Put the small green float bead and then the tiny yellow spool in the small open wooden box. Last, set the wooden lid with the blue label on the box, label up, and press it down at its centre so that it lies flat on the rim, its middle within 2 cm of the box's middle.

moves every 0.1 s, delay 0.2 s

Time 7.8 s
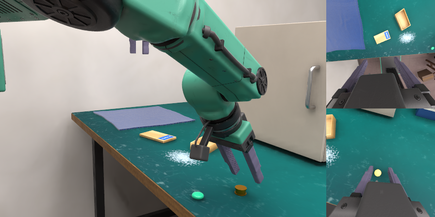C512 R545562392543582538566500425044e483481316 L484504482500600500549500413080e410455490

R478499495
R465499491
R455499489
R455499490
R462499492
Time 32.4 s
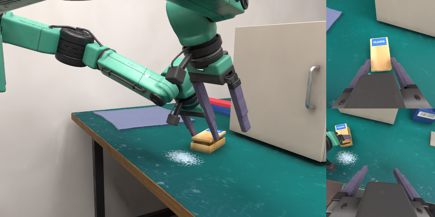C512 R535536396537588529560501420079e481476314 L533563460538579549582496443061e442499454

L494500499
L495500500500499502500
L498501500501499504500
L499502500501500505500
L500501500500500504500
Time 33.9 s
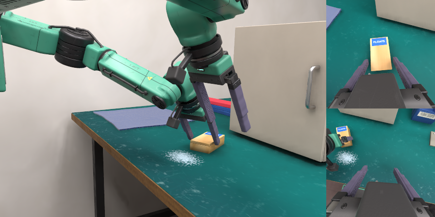C512 R535537396537588529560501420079e481476314 L533565460533581549582500443074e443499451

L502489505500506500500
L504493508500510500460
L505497510500513500460
L506500511500515500460
L506503511500515500460
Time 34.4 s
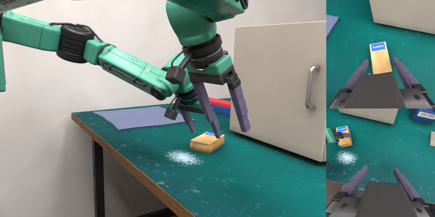C512 R535536396537588529560501420079e481476314 L534561462538581545575500434074e442497457

L505504508499511500466
L502505505499507500500
L500505502
L499505501500501499500
L499503500
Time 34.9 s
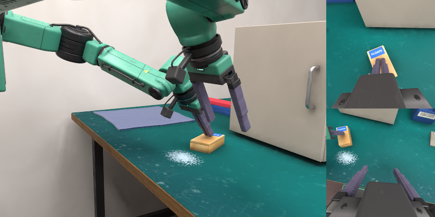C512 R535536396537588529560501420079e481476314 L538563467546581536561500421000e439497464

L498503501500500500500
hold
hold
L498496501
L498488500499500501513e501490503
L495473500500500500500
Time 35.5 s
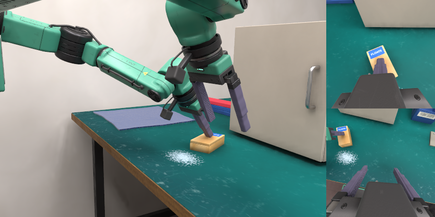C512 R535536396537588529560501420079e481476314 L538563467547580536560500420000e439498464

L490463499500500500540
L483461497
L477465497500499500528
L478472497
L481479498500500501513
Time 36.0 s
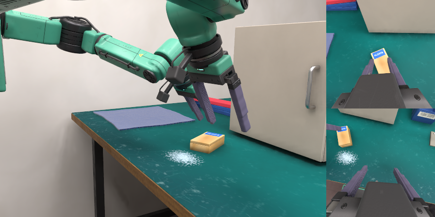C512 R535536396537588529560501420079e481476314 L534550466547581535560500420040e437490472

L486485498e495490508
L490490499
L494495500
hold
hold
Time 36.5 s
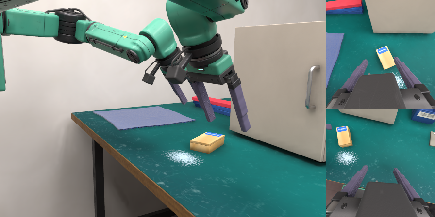C512 R535536396537588529560501420079e481476314 L526540465547581536560500420080e432485479

hold
hold
hold
hold
hold
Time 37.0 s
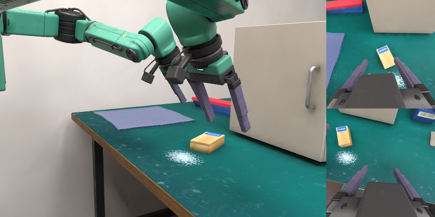C512 R535537396537588529560501420079e481476314 L525540465547581536560500420080e432485479

hold
hold
hold
hold
hold
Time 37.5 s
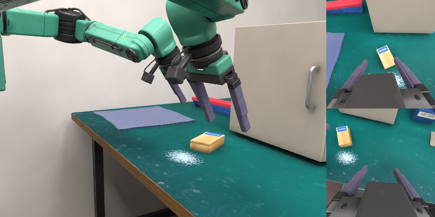C512 R535536396537588529560501420079e481476314 L525540465547581536560500420080e432485479

done
